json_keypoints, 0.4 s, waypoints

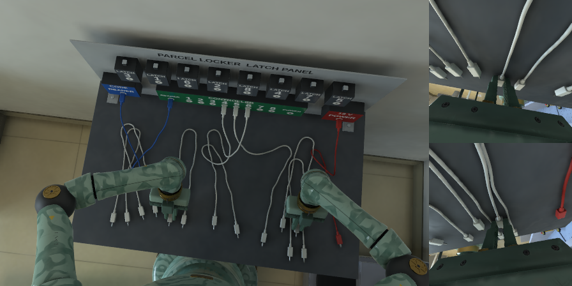R 315 -269 20, -51 1 -86, -2 -100 1, 13. L 298 122 15, -52 1 -85, -2 -100 0, 13. Base. Camera 293 -19 1203, 20 3 -98, 13 -99 0
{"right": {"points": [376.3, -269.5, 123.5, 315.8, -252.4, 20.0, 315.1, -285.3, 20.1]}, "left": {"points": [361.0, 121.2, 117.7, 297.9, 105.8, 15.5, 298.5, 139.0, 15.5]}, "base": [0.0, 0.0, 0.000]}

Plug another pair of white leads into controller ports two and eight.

{"right": {"points": [376.1, -267.0, 136.6, 315.8, -254.3, 33.2, 314.7, -274.2, 33.3]}, "left": {"points": [361.0, 119.5, 130.3, 298.4, 107.9, 28.1, 297.9, 127.9, 28.1]}, "base": [0.1, 0.0, 0.000]}
